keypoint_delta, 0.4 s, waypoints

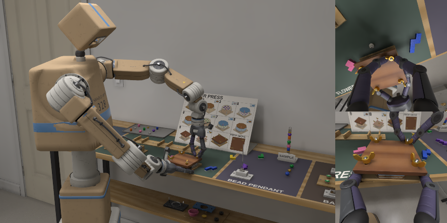R 49 681 1547, 54 38 75, 81 1 -59, 118, tips 0 -68 146, 0 66 147. L 136 631 1592, 0 100 -1, 57 0 -82, 14, tips 0 16 147, 0 -15 147. Base. Camera 692, 0 26 97, 100 1 0

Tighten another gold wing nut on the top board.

R500500500512501491489501509t500522504i500464503 L500500500492499512507499489t500493497i500508497 B500500500
